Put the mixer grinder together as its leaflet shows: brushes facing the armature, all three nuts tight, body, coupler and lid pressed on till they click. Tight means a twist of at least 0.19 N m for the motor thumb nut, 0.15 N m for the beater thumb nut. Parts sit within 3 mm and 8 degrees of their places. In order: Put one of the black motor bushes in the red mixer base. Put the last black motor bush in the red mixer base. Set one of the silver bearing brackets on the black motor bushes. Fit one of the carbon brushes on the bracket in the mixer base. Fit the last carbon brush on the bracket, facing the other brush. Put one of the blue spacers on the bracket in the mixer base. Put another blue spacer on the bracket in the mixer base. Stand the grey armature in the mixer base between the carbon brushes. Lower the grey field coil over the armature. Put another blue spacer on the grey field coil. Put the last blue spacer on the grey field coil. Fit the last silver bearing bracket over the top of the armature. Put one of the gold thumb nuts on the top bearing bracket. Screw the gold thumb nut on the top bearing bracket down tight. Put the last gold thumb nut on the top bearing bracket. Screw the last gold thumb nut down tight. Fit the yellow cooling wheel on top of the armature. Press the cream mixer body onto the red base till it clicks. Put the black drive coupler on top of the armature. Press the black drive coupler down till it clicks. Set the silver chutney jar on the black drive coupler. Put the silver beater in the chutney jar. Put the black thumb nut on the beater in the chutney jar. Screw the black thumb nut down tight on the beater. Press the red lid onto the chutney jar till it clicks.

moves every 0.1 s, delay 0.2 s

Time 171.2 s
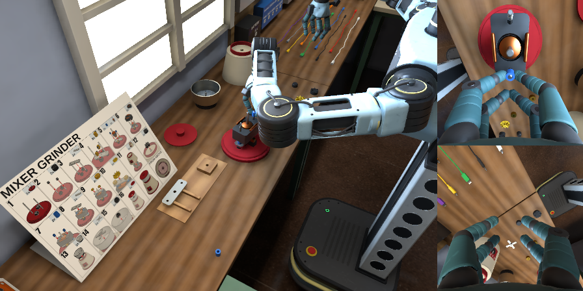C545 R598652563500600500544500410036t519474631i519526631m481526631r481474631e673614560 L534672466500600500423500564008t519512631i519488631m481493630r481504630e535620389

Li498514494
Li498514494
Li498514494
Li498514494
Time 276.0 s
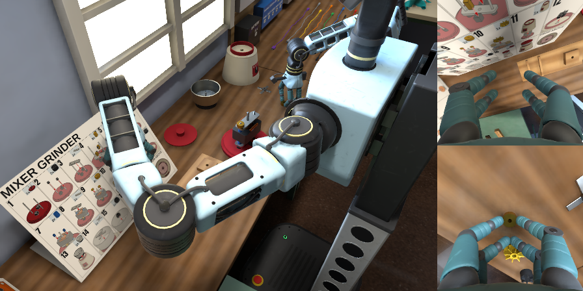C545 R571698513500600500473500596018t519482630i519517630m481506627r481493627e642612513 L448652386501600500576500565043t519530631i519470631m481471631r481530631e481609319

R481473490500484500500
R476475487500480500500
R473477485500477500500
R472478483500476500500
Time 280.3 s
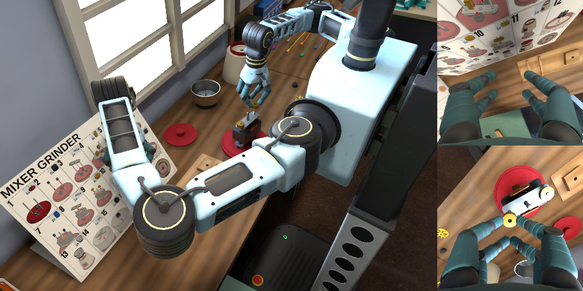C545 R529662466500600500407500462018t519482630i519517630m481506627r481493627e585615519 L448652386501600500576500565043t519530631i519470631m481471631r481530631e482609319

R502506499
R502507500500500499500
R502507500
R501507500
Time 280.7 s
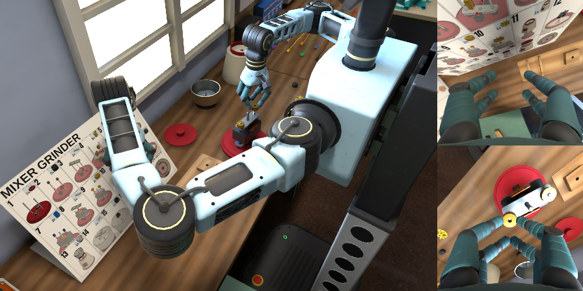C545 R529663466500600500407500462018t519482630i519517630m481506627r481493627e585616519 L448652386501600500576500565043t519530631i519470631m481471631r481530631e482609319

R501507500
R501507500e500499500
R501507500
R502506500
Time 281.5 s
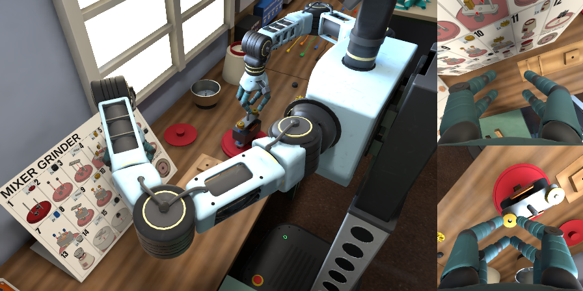C545 R529668466501600500407501462018t519483630i519517630m481506627r481493627e585617518 L448652386501600500576500565043t519530631i519470631m481471631r481530631e482609319

R502500501500504501500
R503499501500511501500t500507499m500499500
R506499501500530501500t500507498i500487495r500501500
R510499501500550501500
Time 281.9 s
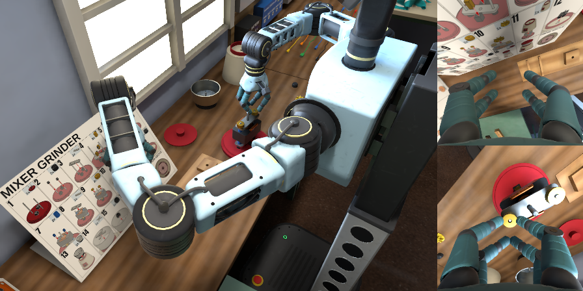C545 R529668466500600500407500464018t519483630i519517630m481506627r481493627e585617518 L448652386501600500576500565043t519530631i519470631m481471631r481530631e482609319

R512500500500566501500m500499500
R513500498500573500500t500507498
R513500495500576500500
R512499493500577500500
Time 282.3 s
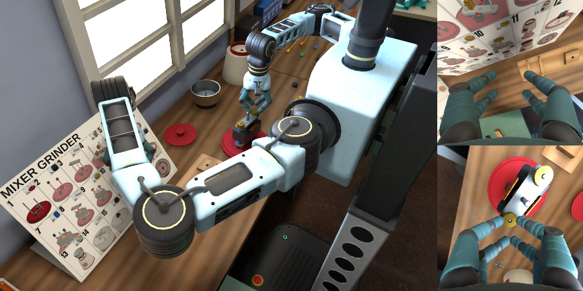C545 R532668467499600500401499516018t519482630i519517630m481507627r481493627e587618519 L448652386501600500576500565043t519530631i519470631m481471631r481530631e482609319

R510499491500577500500
R508499490499577500500
R505500488499577501500
R504500488499573501500t500505499i500491497m500500499r500501500
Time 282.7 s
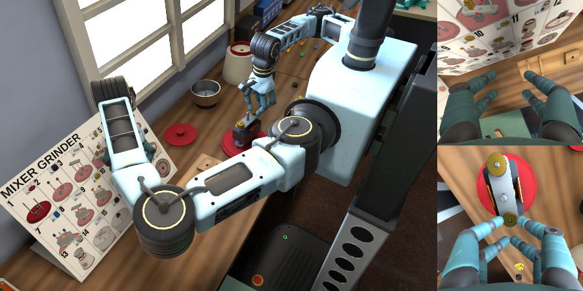C545 R535668464500600501446499584019t519482630i519517630m481507627r481493627e588620519 L448652386501600500576500565043t519530631i519470631m481471631r481530631e482609319

R502500492500550500500t500502500i500497499m500500499r500501500
R502499497500520500500t500499500i500501500m500501500r500499500
R501500503500482500500t500497500i500503500m500503501r500497500
R501500508500453500500t500496500i500503500m500504501r500496500
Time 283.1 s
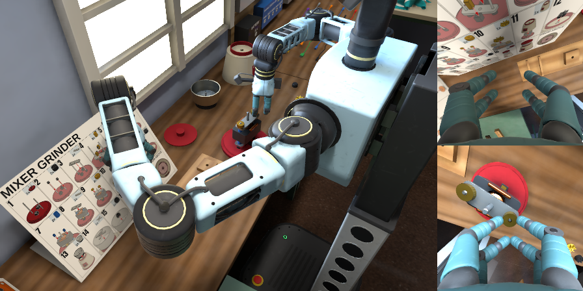C545 R536668461499600500514500599020t519482631i519518630m481507627r481493627e587622518 L448652386501600500576500565043t519530631i519470631m481471631r481530631e482609319

R499501510500434500500e506490504
R497501511501426500500t500499500i500501500m500507501r500493501e504490503
R495501510501423500500i500501500m500509502r500491502
R493500509501423500500m500509502r500491503
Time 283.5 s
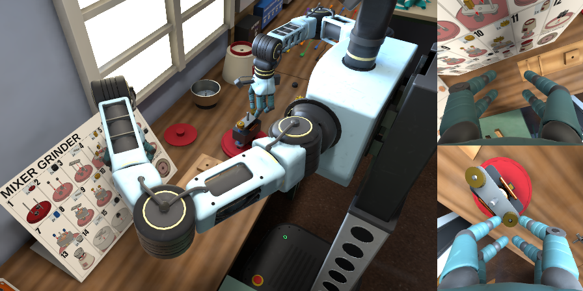C545 R536668463500600500467500595027t519478631i519521630m481511628r481489627e588621519 L448652386501600500576500565043t519530631i519470631m481471631r481530631e482609319

R491500507500422500500t500499500m500507502r500493502
R490500505500422500500i500501501m500505502r500495502
R489500502500422500500
R490499500501427500500t500505500i500496500m500497501r500503501
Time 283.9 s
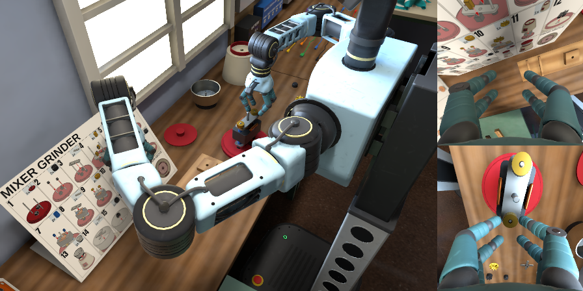C545 R533669466500600500408499538027t519478631i519522631m481520630r481480630e588619519 L448652386501600500576500565043t519530631i519470631m481471631r481530631e482609319

R493499499501450500500t500505500i500495500
R498499500500480500500i500495500m500495500
R504500501500518500500i500497499m500497499r500503499
R509500501500547501500t500504498i500492497m500493497r500507497
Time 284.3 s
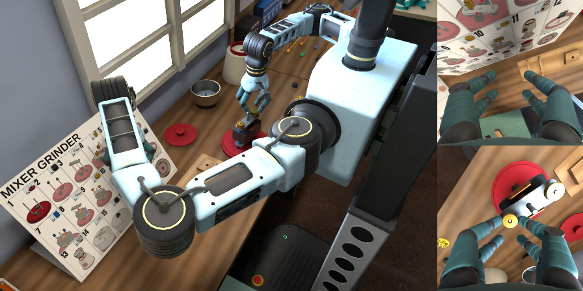C545 R530669466500600500405500468022t519481631i519519631m481519631r481481631e586618519 L448652386501600500576500565043t519530631i519470631m481471631r481530631e482609319

R512500500500566501500t500508497i500488495m500489496r500511496
R513500498499574501500t500508497i500488495m500489496r500511496
R513499496499577500500t500508498i500487496
R512499493499577500500e502502500
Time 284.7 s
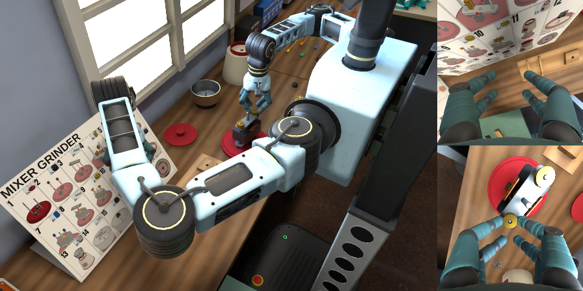C545 R532669466499600501401499515019t518483630i519517630m481511628r481489628e587618519 L448652386501600500576500565043t519530631i519470631m481471631r481530631e482609319

R510499491499578500500
R508499490500578500500
R506499489500578500500t500507498m500499500r500501500
R503499489500574500500t500506498i500489496
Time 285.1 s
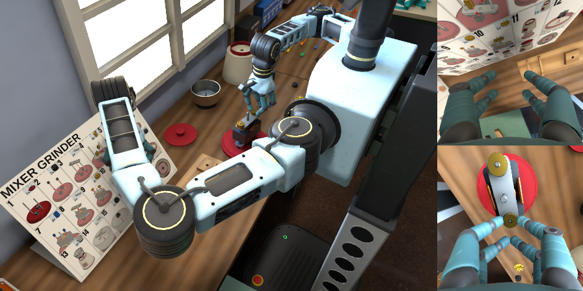C545 R535669464499600500445500584018t518483630i519518631m481507627r481493627e588620519 L448652386501600500576500565043t519530631i519470631m481471631r481530631e482609319

R502500491499554501500t500506498m500501501r500499501
R502500495500531501500t500505498i500491497
Rm500502501r500498501
R502499499500504500500t500504499i500493498m500503501r500497501
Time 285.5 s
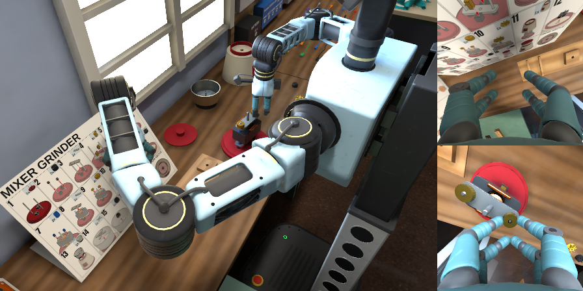C545 R536669461500600500516500599018t518483631i519517631m481507628r481492628e586622518 L448652386501600500576500565043t519530631i519470631m481471631r481530631e482609319

hold
Ri500492497m500501500r500499500
Rt500505498i500491497m500499500r500501500
R502499500500498500500t500503499i500495499m500499500r500501500
R502499501500494500500t500500499i500501500
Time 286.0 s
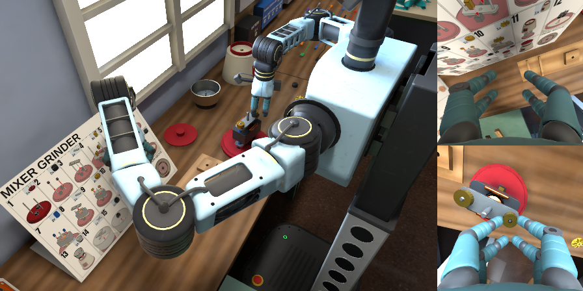C545 R536669461500600500522500597019t518482631i519518631m481510629r481490628e586622518 L448652386501600500576500565043t519530631i519470631m481471631r481530631e482609319

R502499504500480500500t500498500i500502500m500503500r500497500
R502499507500459500500t500496500i500504500m500505500r500495500
R500500510500440500500t500496500m500505500r500495500
R498500512500428500500i500503500
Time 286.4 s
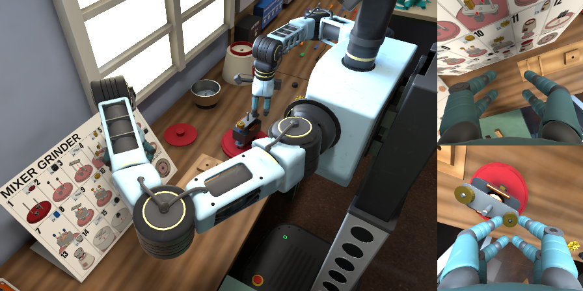C545 R536669461500600500511500599022t518481631i519519631m481510629r481489628e586622518 L448652386501600500576500565043t519530631i519470631m481471631r481530631e482609319

R496500511500424500500m500507502r500494502
R494500510500423500500m500507502r500493502
R492499508501422500500m500507502r500493502
R490499506501422500500t500500501
